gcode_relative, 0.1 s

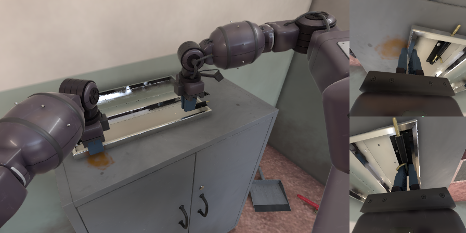R 654 -302 48, 0 0 -100, -92 39 0, 9. L 753 1 21, 0 0 -100, 92 -38 0, 8. Camera 306 199 460, 50 -62 -60, -77 -63 1

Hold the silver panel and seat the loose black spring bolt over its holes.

T1 G91 G1 X15.5 Y2.5 Z-2.0 A0.4 B-0.3 C0.5 S0.0
T2 G91 G1 X0.5 Y0.6 Z0.0 A0.0 B0.0 C0.0 S0.0
